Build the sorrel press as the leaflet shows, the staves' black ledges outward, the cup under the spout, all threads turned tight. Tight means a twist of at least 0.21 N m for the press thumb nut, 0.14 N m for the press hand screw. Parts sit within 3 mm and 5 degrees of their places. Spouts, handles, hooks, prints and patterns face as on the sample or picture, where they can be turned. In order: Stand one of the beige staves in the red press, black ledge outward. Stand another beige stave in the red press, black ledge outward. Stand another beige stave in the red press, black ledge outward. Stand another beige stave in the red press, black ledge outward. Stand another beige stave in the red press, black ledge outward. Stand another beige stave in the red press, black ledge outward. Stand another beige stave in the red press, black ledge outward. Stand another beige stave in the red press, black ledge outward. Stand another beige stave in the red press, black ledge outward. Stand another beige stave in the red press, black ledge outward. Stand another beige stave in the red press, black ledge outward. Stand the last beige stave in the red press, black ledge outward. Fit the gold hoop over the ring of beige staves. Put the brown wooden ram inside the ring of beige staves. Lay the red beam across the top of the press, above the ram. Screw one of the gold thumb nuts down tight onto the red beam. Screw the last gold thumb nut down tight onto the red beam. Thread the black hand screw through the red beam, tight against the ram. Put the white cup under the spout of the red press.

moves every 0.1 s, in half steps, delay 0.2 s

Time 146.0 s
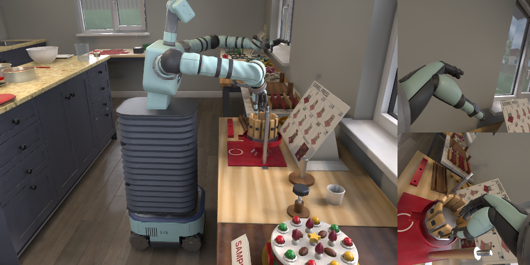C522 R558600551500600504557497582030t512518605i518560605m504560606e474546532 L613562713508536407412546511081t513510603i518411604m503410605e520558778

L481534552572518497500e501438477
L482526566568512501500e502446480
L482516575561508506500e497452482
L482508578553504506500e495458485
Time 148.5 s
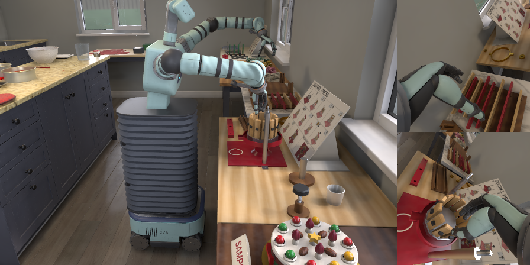C522 R558600551500600504557497582030t512518605i518560605m504560606e474546532 L604574747490598486418500558074t513510603i516411604m503438599e517531772

Li499500500m501504488
Lm500501494
Lm500500496
Rt500499500i500502501m500499499
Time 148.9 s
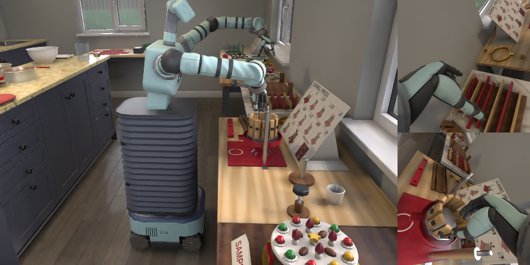C522 R558600551500600504557497582030t512518605i518560605m504560606e474546532 L604574747490598486418500558061t513511603i513411604m505463566e517531772

Rt500492501i499510502m500493496
Rt500482501i497519501m501479479
Rt501476499i496523498m501477468
Rt501479497i497519497m502487467
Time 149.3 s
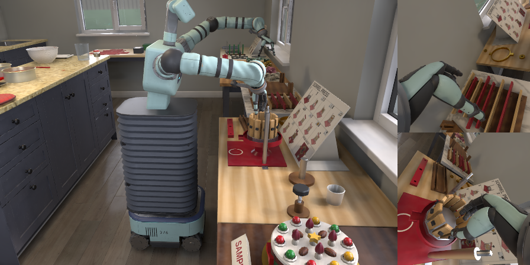C522 R558600551500600504557497582034t512514606i517567607m504556603e474546532 L604574747490598486418500558061t513511603i513411604m505463563e517531772

Ri498511497m501498479
Ri499504499m500499490
Rm500499495
hold
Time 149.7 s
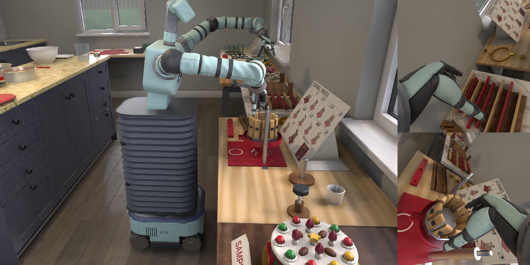C522 R558600551500600504557497582059t513491604i513589604m505538567e474546532 L604574747490598486418500558061t513511603i513411604m505463563e517531772

Rm500500498
B500500494
B500500482
B501500468
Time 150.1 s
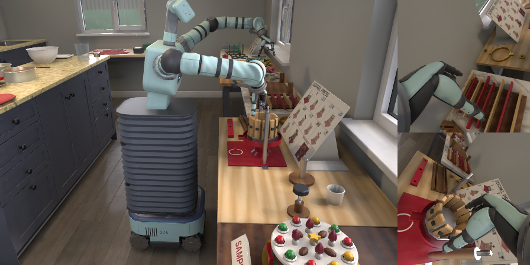C522 R557600551500600504557497582060t513490603i513589604m505536563e474546532 L604574746490598486418500558061t513511603i513411604m505463563e517531772

B501500455
B501500444
B502500436
B502500430
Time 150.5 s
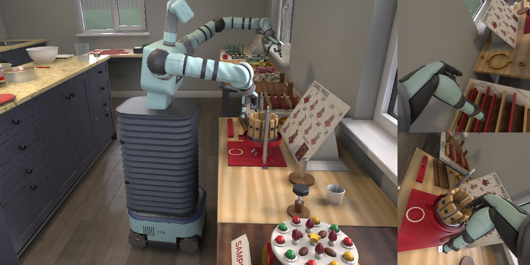C522 R545600539501600504566497575060t513490603i513589604m505537563e462546529 L612575729488598487425500566061t513511603i513411604m505463563e527531765

B502500427
B501500428
B501500433
B501500440
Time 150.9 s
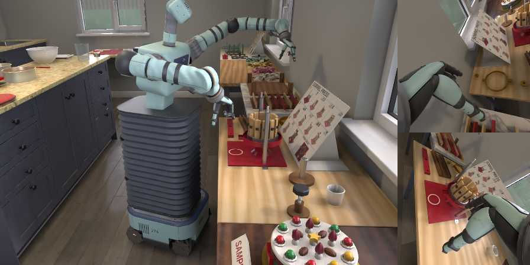C522 R517600521502600503581497559060t513490603i513589604m505537563e435546529 L623574691486598490441500581061t513511603i513411604m505463563e547531745

B502500450
B501500462
B501500476
B500500490
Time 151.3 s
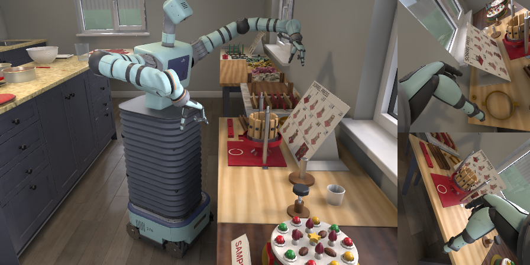C522 R491600511502600503590497544060t513490603i513589604m505537563e411546533 L625574660484598492456500590061t513511603i513411604m505463563e560531725

hold
hold
hold
hold
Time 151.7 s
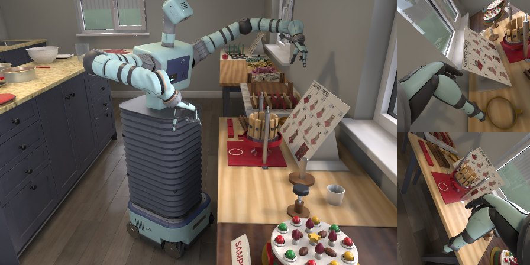C522 R487600509502600503591497542060t513490603i513589604m505537563e405546535 L625574655484598493458500591061t513511603i513411604m505463563e563531720

hold
hold
hold
hold
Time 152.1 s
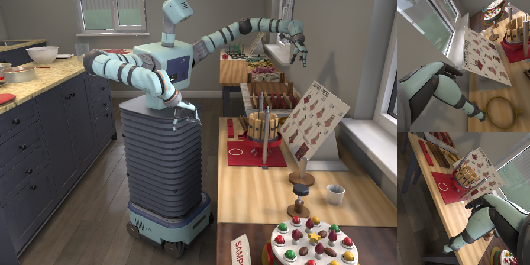C522 R487600509502600503591497542060t513490603i513589604m505537563e405546535 L625574655484598493458500591061t513511603i513411604m505463563e563531720

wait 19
R499498502 L499498502
R499506502e505514497 L499508502e505516497
R499520502e505528494 L499522502e510534501
R502532501502500501500e505540494 L500534500502500501500e513548503
R502540501e505544494 L503542500e514556505
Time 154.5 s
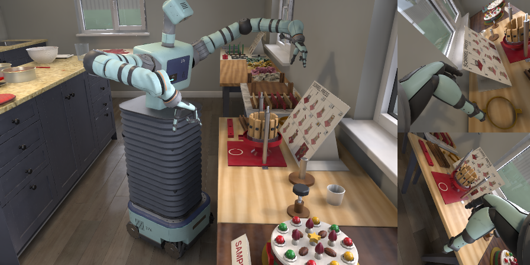C522 R487601509502600503591497542060t513490603i513589604m505537563e405547534 L625575655484598493458500591061t513511603i513411604m505463563e563532720

R500550500e505548494 L500550500e515562508
R499554502e505548494 L499554502e515566510
R497542503500500500500e505542497 L499542502499500502500e513558506
R497538500e505538497 L497538503e513556503
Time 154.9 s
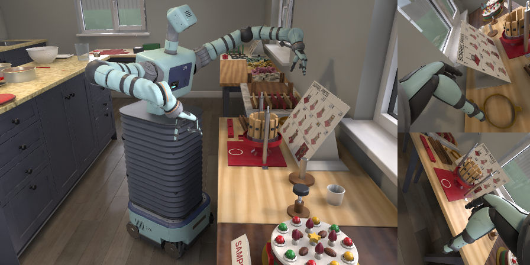C522 R488611509501600504591497542060t513490603i513589604m505537563e406556533 L626586655484598494458499591061t513511603i513411604m505463563e566544723

R499536502e508538497 L497538503e513558503
R499538502e507538498 L499536502e513560503
R499542502e510538498 L499542502e514564505
R499538502e510534501 L499540502e513562503
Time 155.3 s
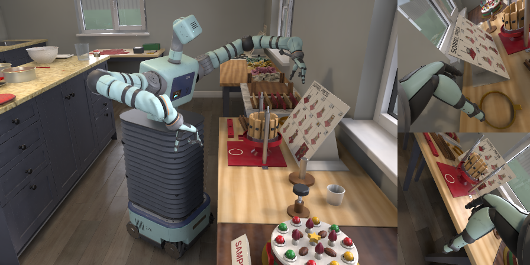C522 R488621509501600504591497542060t513490603i513589604m505537563e406564533 L626596655483598493458499591061t513511603i513411604m505463563e568557725

R499538502e511532502 L497538500e514562502
R497542503e514532502 L496540502e514568502
R496540502e516528503 L499540502e516570503
R497534500e516524506 L497534503e514564502
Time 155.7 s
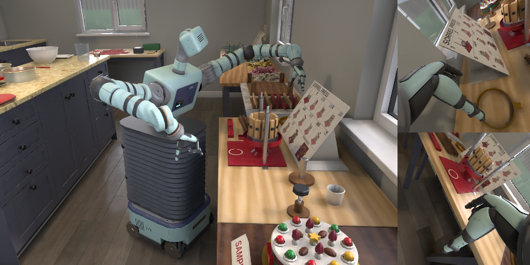C522 R488631509501600504591497542060t513490603i513589604m505537563e408571534 L626606655483598493458499591061t513511603i513411604m505463563e570570727

R497532503e519522506 L497532503e513564501
R497532503e520522507 L496532502e514566499
R497530503e522518511 L495530503500500500500e514564499
R496524505e524516515 L496520505e514564499
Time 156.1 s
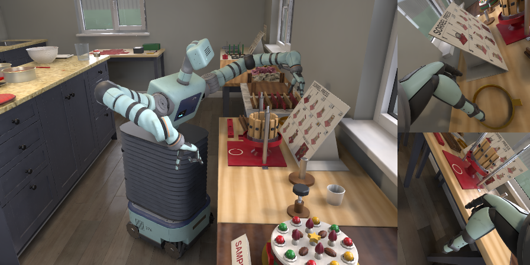C522 R488640509501600504591497542060t513490603i513589604m505537563e411575537 L626615655483598493458499591061t513511603i513411604m505463563e573585729

R496510502498500499500e521510516 L496508505498500499500e514552496
R496498502e513500509 L495496503e508528497
R495494503
L496496502
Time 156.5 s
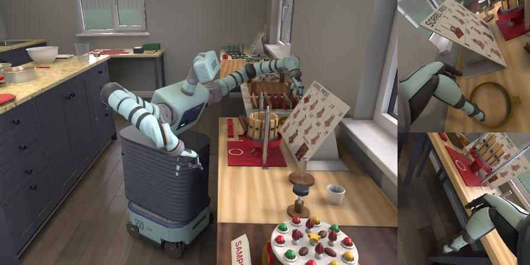C522 R488646509502600503591497542060t513490603i513589604m505537563e415577541 L626620655484598493458500591061t513511603i513411604m505463563e575598730

R497502500
hold
hold
hold
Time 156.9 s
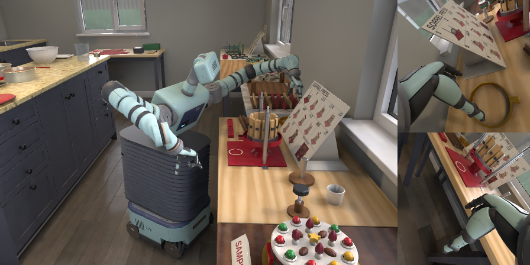C522 R487645510502600503591497542060t513490603i513589604m505537563e415576542 L625619656484598493458500591061t513511603i513411604m505463563e575599730

hold
hold
hold
hold
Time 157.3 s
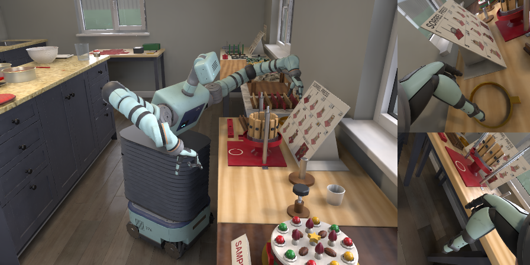C522 R487645510502600503591497542060t513490603i513589604m505537563e415577542 L625619655484598493458500591061t513511603i513411604m505463563e575599730

hold
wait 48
L500504500500506500500
L503518497502516504500
L508534494503526508500e521500467
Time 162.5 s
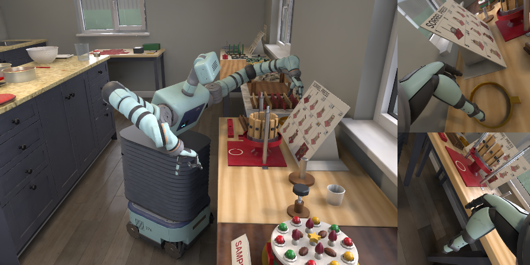C522 R487645510502600503591497542060t513490603i513589604m505537563e415577542 L625619655484598493458500591061t513511603i513411604m505463563e575599730

L511544494503536508500e524492457
L514540493500540503500e524486452
L517532496497540500500e522482448
L518518500495538496500e518482449
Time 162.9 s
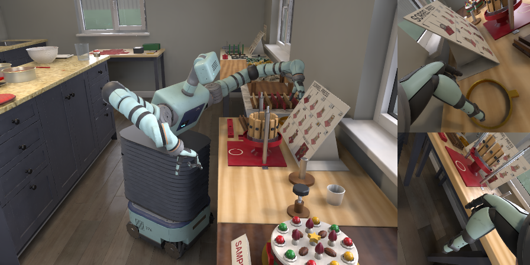C522 R487645509502600503591497542060t513490603i513589604m505537563e415577542 L627627654478598498476497597061t513511603i513411604m505463563e578598725

L517508505497530492500e514482457
L513500506497520492500e511486467
L507496504500510494500e507492477
L502498501500504497500e505498486
